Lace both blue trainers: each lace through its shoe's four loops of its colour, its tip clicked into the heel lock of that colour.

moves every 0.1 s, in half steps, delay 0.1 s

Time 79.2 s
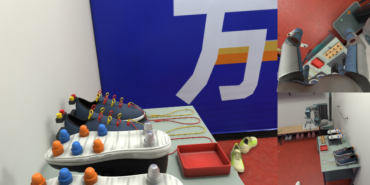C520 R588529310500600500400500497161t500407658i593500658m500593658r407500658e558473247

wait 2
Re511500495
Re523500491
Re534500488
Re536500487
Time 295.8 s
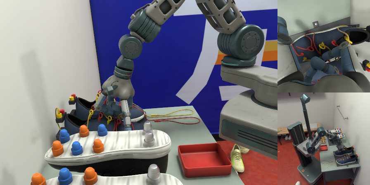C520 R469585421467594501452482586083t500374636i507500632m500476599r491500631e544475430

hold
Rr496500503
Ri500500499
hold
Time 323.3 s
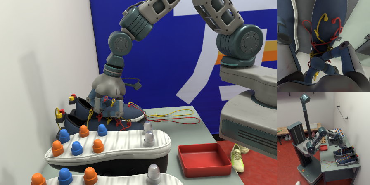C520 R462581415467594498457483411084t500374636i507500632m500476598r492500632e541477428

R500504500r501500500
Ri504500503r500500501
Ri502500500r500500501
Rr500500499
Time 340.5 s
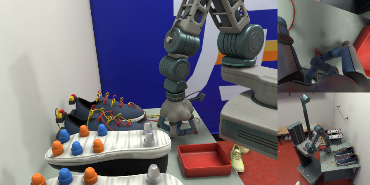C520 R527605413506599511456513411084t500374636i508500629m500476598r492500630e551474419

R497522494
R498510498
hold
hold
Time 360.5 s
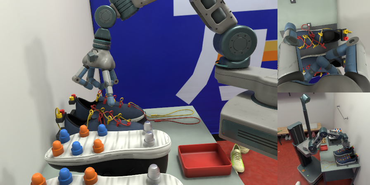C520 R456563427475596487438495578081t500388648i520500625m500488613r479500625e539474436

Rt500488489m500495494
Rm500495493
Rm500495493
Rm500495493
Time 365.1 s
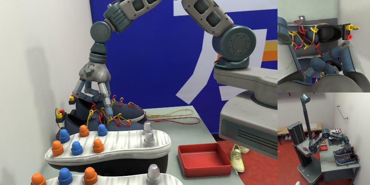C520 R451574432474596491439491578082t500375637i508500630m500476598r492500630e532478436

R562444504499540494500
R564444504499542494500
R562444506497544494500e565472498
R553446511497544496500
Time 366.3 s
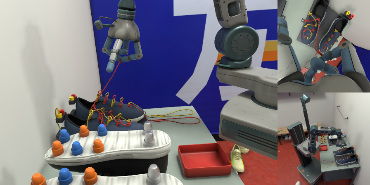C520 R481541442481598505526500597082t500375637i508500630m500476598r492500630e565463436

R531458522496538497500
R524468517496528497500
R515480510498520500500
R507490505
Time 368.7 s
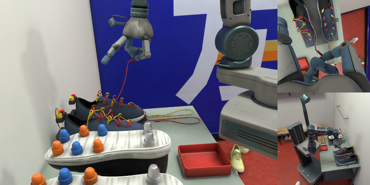C520 R495544442486599502587511548082t500375637i508500630m500476598r492500630e574461436

R516540488491534505500
R509532491496522503500
R509532493496518501500
R509530495496518501500e495498489
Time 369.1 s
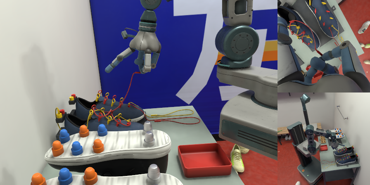C520 R499554439483599500597517517082t500375637i508500630m500476598r492500630e577461436

R509542495496516501500e490498472
R509574493498512502500e469500476
R509602493500508502500e443502488
R510612499
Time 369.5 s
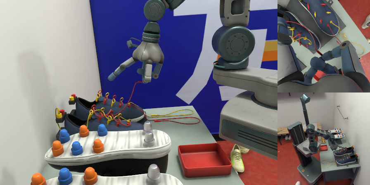C520 R501565438482598499598518505082t500375637i508500630m500476598r492500630e573461432

R508612501
R508612501
R510606501
R512594502
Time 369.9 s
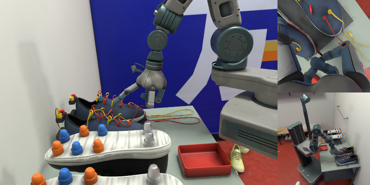C520 R503589437482598499598518503082t500375637i508500630m500476598r492500630e554464433

R516576502
R518556502
R522538501
R524524501
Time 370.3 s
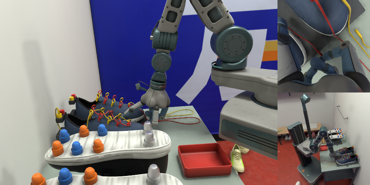C520 R506605438481598499598519503082t500375637i508500630m500476598r492500630e537472436

R524516501e501508506
R518508500e509508505
R510504501
R504502501
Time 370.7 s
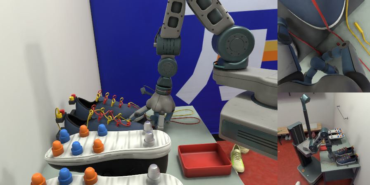C520 R510609438481598500598519503082t500375637i508500630m500476598r492500630e536474437

hold
hold
Ri499500500r496500505
Ri499500500r492500504
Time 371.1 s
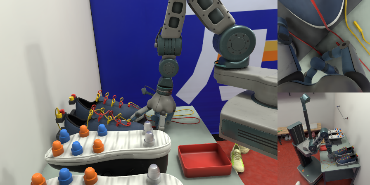C520 R511610438481598500598519503082t500375637i508500630m500476598r492500630e536475437

Ri501500500
Ri501500500r489500507
Rr489500507
Rr489500507
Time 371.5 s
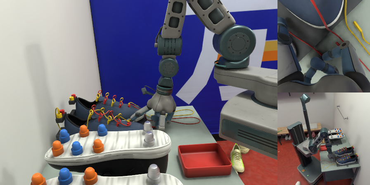C520 R511610438481598500598519503082t500375637i508500630m500476598r486500633e536475437

Rr489500507
Rr489500506
Rr489500506
Rr489500506
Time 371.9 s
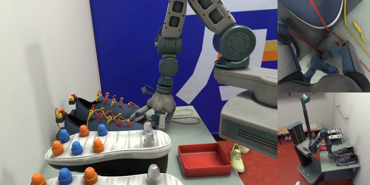C520 R511609438481598499598519503082t500375637i508500630m500476598r481500635e537474438

Rr489500506
Rr489500506
R500504498r489500506
R500500498500500498500r489500506
R500494498501498496500r489500506
R500484500501496492500r489500505
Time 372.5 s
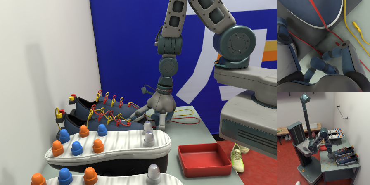C520 R511609438481598499598519503082t500375637i508500630m500476598r476500636e537474438

R502474502501494490500r488500505
R503460504502490486500r488500504
R505448505502484484500r491500504
R505442505502474486500r497500503
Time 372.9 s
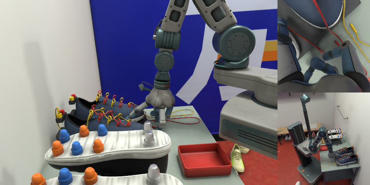C520 R511603438489599499599511508082t500375637i508500630m500476598r462500642e542470437

R507442505502462488500r500500503
R505454505501444496500r500500503
R506468501497426506500r499500503e554494519
R504478497492414511500r498500503e554502533
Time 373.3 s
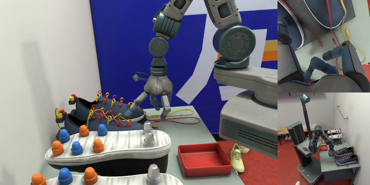C520 R513592439496600499593504536082t500375637i508500630m500476598r458500646e553465436

R507482495488408513500r497500503e542504534
R505486495485406510500r497500503e524506531
R503488494485406508500r496500503
R500494498485404504500r496500503
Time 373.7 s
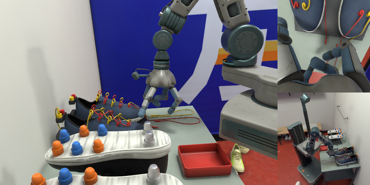C520 R514587438493599487551515585082t500375637i508500630m500476598r455500650e562466443

R496502497488404502500r496500502
R488514498492404501500r495500502
R486520498496404499500r495500502
R484522500498404498500
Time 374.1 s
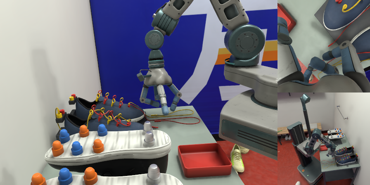C520 R514588437504597477483524596082t500375637i508500630m500476598r450500653e557470447

R482522500498402498500r496500502
R482524500498402498500r496500502
R484524498498404498500r496500502
R484522498498408498500r496500502
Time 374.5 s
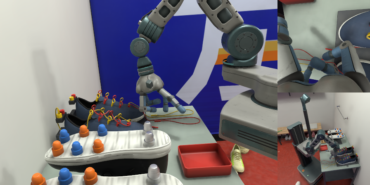C520 R510593437520597484424526560082t500375637i508500630m500476598r445500655e545476445

R484520500500414498500r495500502
R488516500500434500500r496500501
R494510499500458500500
R498504500502480500500
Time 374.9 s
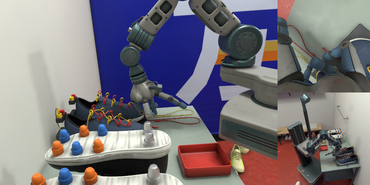C520 R507597438528596498404528506082t500375637i508500630m500476598r439500657e538480439

Rr499500500
R500500500
R500500502500500500500
hold
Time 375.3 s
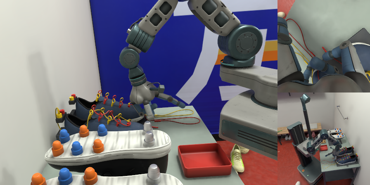C520 R507597438528596501404528497082t500375637i508500630m500476598r439500657e537481437

hold
Rt500516513i510500496m500511511r518500493
Rt500557529m500535524r539500471
Rt500599526m500538523
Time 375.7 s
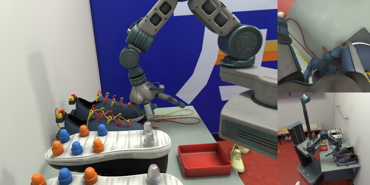C520 R507597438528596501404528497081t500378639i510500629m500478600r442500656e537481437

Rt500604507i505500497m500530516
Rt500568493i504500498m500514505
Rt500531491i503500499m500506501r503500495
Rt500510495m500506501r503500495
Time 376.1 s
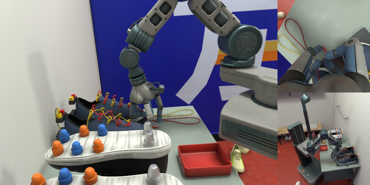C520 R507597438528596501404528497006t500490662i519500625m500514623r477500629e537481437

Rt500504498r502500496
hold
Rt500492501m500495502
Rm500495502
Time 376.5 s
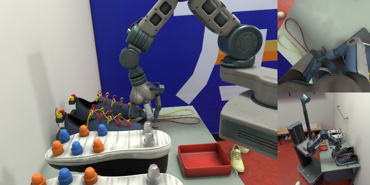C520 R507597438528596501404528497001t500500657i521500625m500520624r479500625e537481437

Rt500491500m500495502
Rt500473509m500495502
Rt500473508m500495501
Rt500473507m500495501
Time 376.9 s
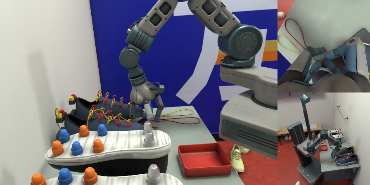C520 R507597438528596501404528497010t500485661i521500625m500514627r479500624e537481437

Rt500472503m500494500
Rt500472501m500494499
Rt500472498m500493497
Rt500474496m500493496
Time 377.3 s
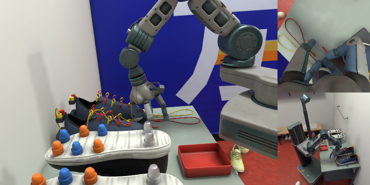C520 R507597438528596501404528497042t500447668i521500625m500508627r479500624e537481437

Rt500475494m500493496
Rt500478493m500493496
Rt500482493m500494495
Rt500489495m500494500
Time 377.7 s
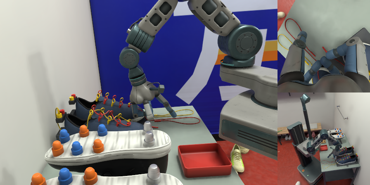C520 R507597438528596501404528497066t500415662i521500625m500499623r479500624e537481437

Rt500486492m500494495
Rt500483490m500494494
Rt500482488m500494492
Rt500482487m500494493
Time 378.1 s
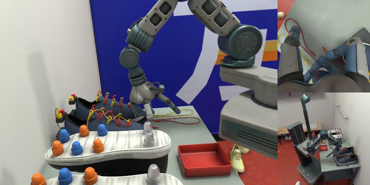C520 R507597438528596501404528497077t500396653i521500625m500492618r479500624e537481437

Rt500484487m500494494
Rm500495494
Rm500495494
Rt500498498m500495494
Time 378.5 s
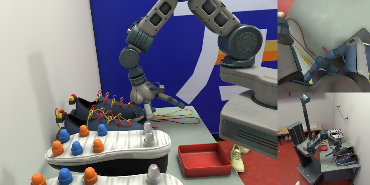C520 R507597438528596501404528497091t500376637i521500625m500485610r479500624e537481437

Rm500495494
Rm500495494
Rm500495493
hold
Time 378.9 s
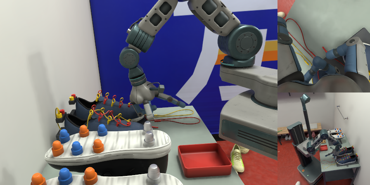C520 R507597438528596501404528497087t500374636i521500625m500480603r479500624e537481437

hold
R500506500500504500500
R500516500500506502500
R498528502499510504500
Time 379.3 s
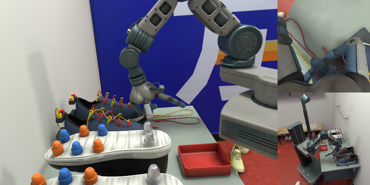C520 R507598438528596501404528498084t500374636i521500625m500476598r479500624e537481438

R498538502499512504500
R498540502499508504500
R500538502500504502500
R500530500
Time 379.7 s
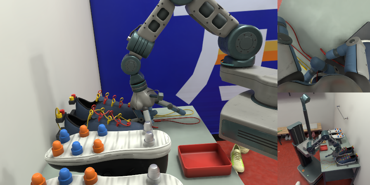C520 R507605438525597499403525505084t500374636i521500625m500476598r479500624e534484439

R500522500
R500514500
R500508500
hold
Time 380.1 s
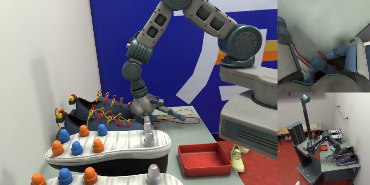C520 R507610438525597498403525505084t500374636i521500625m500476598r479500624e531487439

hold
hold
Ri495500502r505500502
hold
Ri495500502r505500502
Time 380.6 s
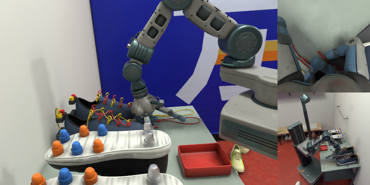C520 R507611438525597498403525505084t500374636i519500626m500476598r481500625e531488439

Ri495500502r505500502
Ri495500502r505500502
Ri495500501r505500501
Ri495500501r506500500
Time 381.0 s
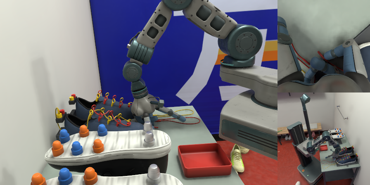C520 R507611438525597498403525505084t500374636i514500628m500476598r487500628e531488439

Ri495500501r506500499
Ri495500501r506500498
R500502502i495500501r507500497
Ri494500500
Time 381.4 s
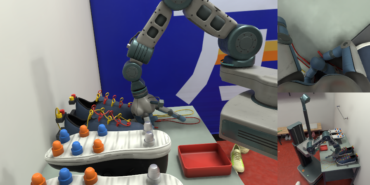C520 R507610438525597498403525505084t500374636i510500630m500476598r491500629e531487439

Ri494500499
Ri495500501r505500501
Ri495500501
Ri492500493
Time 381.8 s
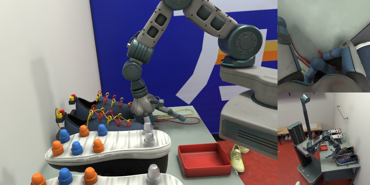C520 R506610438524597498403525505084t500374636i510500631m500476598r491500631e531487439

Rr505500499
hold
Rr505500499
hold
Ri491500493
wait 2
R502500500
